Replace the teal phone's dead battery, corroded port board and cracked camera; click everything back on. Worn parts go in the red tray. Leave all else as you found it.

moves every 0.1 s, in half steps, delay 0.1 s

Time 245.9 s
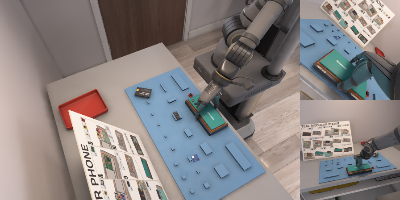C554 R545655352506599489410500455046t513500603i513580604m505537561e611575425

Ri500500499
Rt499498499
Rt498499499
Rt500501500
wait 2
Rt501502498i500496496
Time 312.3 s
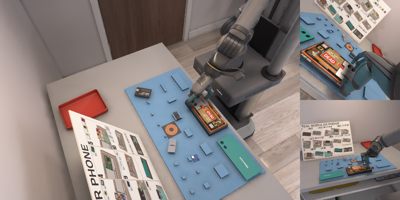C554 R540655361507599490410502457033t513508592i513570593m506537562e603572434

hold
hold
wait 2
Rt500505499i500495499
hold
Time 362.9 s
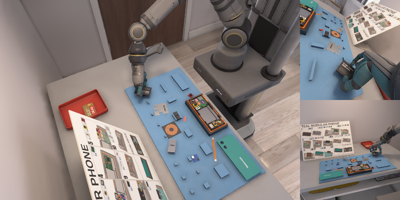C554 R488655378512599497476500403023t514515591i513563592m505537553e550581442

R500476500
hold
hold
hold
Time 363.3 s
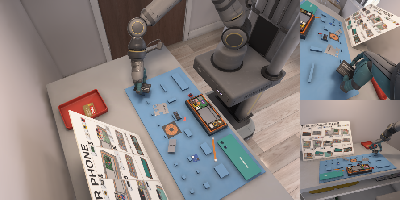C554 R488652378512599497476500403023t514515591i513563592m505537553e551580442

hold
R502478495499508498500
R508458487499518498500
R519452470499532498500
R531464454499540496500
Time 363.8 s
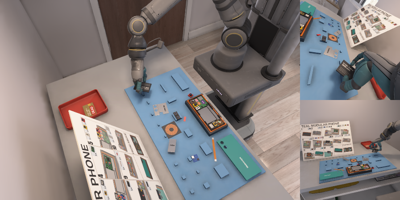C554 R489648377512599496471500404023t514515591i513563592m505537553e555577440

R539480440497544497500
R541490435497546497500
R546496436497546497500
R551500440497546497500
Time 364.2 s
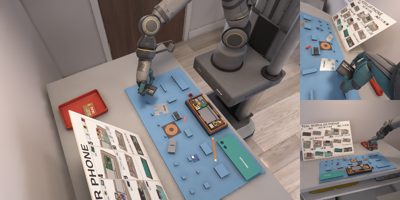C554 R495644367513599492448499415023t514515591i514563592m505537553e564573434

R558502446497546497500
R562502453496548499500
R567502460496548499500
R571502465496548499500
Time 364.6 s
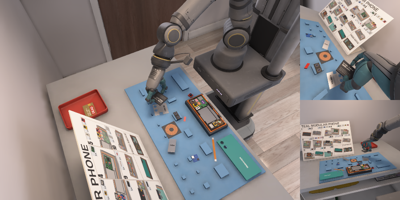C554 R505645358511599487427499432023t514515591i514563592m505537553e576570429

R576500470495546498500
R581500472495542498500
R597502475497530499500
R610504477
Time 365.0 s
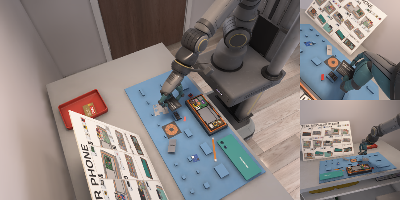C554 R518645353508598482412498452023t514515591i514563592m505537553e591570426

R617508477
R614514480
R598522483
R578530486
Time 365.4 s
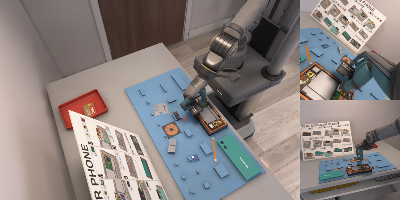C554 R537646349506598481410498456023t514515591i514563592m505537553e607574426

R550536491
R526538495
R508530499
R502516499499500498500
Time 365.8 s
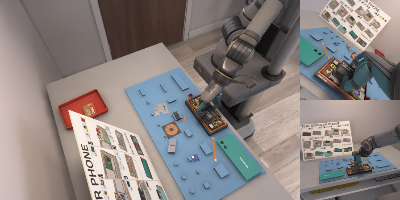C554 R545653348507598481410498456023t514515591i514563592m505537553e610575426

hold
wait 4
R496500501
hold
hold
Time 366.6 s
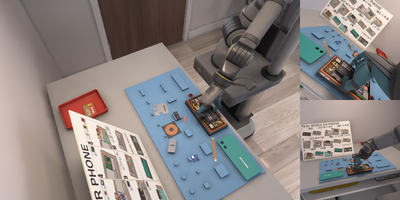C554 R545653348507598481410498456023t514515591i514563592m505537553e609575425

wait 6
R496502501
R496506501497500499500
R496508501
R499508503
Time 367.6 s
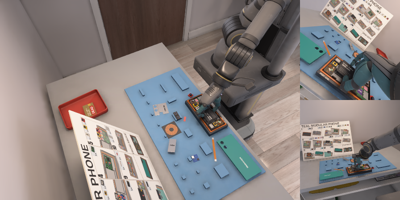C554 R545654348508598481410498456023t514515591i514563592m505537553e609575425

R496504501
R496502501
R494502502
hold
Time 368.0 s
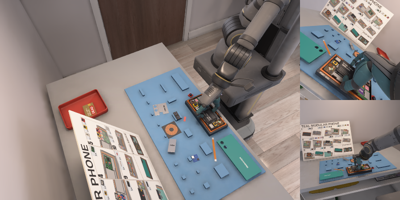C554 R545655348508598480410498456023t514515591i514563592m505537553e608574425

R496502501503500501500
R496504501505500502500
R498504501508500504500
R498506501508500504500
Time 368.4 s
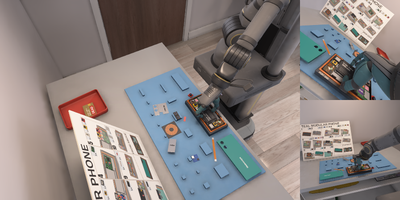C554 R545656348507598482410498456023t514514591i514562592m505537553e609575424

hold
R498502501
hold
R500500500
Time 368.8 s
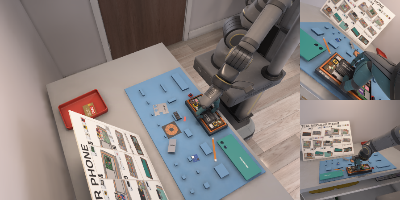C554 R545656348505599485410498456023t514514591i514563592m505537553e609575423

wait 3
R498500501
Rt500504499i501496499
Rt500501500i500499500
R498496501t500499500i500501500
R498494501t500498500i500502500
R498488501t499497500i499503500
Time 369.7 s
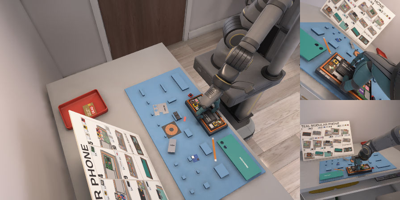C554 R545656348506599485410498456023t514514591i514563592m505537553e610575423

R498482501t500498500i500503500m500499504
R498476501i500502500m500499506
R498472501m500499506
R498476501m500500505
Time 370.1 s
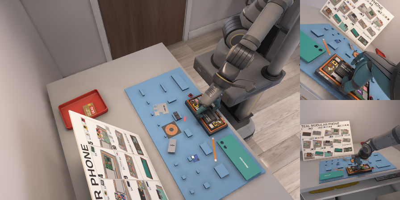C554 R545653348505599485410498456027t514512591i513566592m505536558e610575424

hold
Rm500501502
hold
Rm500500501
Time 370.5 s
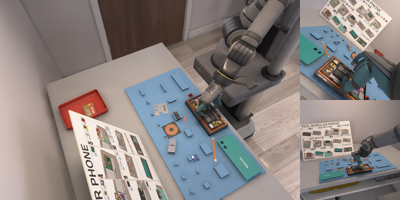C554 R545651348505599485410498456027t514512591i513566592m505537562e611575425

hold
R500498500500496500500t500503500i500497500
R501496497500484500500t501509500i501491500
R504494494500470500500t501512500i501488500
R506492492502458499500i502488500
R506492492502454499500i500495500
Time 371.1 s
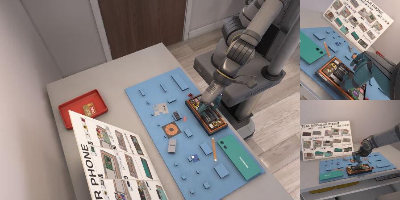C554 R546650347507599486417498444011t514522591i515555592m505536562e606573428

R508492491502452499500t500504500i500496500
R508492491502452499500t500504500i500499500
R507492489500452500500t500496499i501495499
R507492489501452502500t500498499i500498499
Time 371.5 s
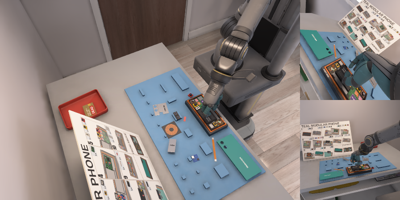C554 R547649346510599489432499426005t514527591i515552592m505536562e596571432

R507492489501452502500t500502500i500499500
R507492489501452502500
R507490489500452500500t500502500
R507490489500452500500t500501499i500498499
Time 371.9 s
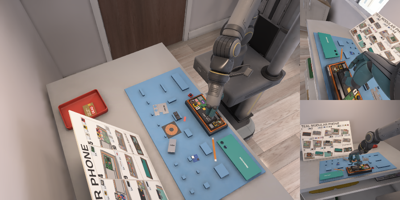C554 R549647344512599492455499411004t515527591i515550592m505536562e590570433

R509492489500452500500t500502500i500501500
R509492489500452500500i500501500
R509492489500452500500t500501500
R509492490500452500500
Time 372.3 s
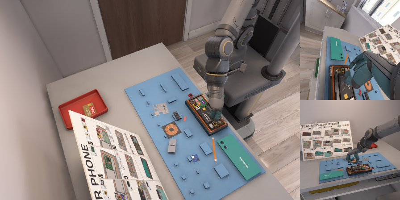C554 R550646342513599496480499402002t515529591i515550592m505536562e585570430

R509492490501452502500
R509494490501454502500
R509496489501454502500
R509500489500452500500
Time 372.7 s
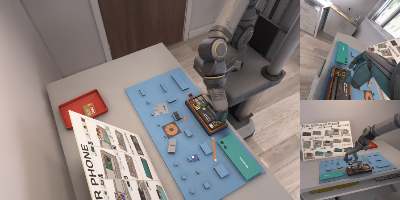C554 R552645341512599500507499400002t515529590i515551592m505536562e581570427

R509504490500452500500
R506510492500454500500
R504516494500460500500
R501522497500468500500
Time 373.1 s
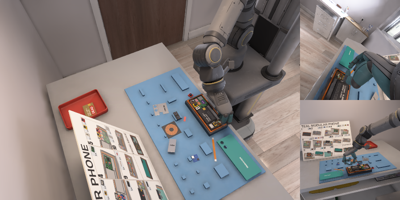C554 R554646339511599504533500406002t515529590i515551592m505536562e575571422

R500518500
hold
hold
hold
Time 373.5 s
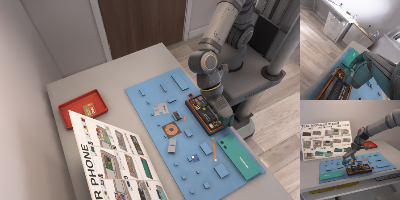C554 R554649339511599505544500410002t515529590i515551592m505536562e572572420

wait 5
R498512501
R498524501
R498534501502498499500
R501532502
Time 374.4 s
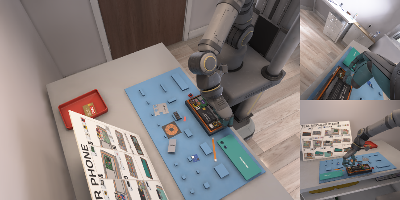C554 R554651339511599505543500410002t515529590i515551592m505536562e571573419

R501526502
R501520502
R498514501
R498510501
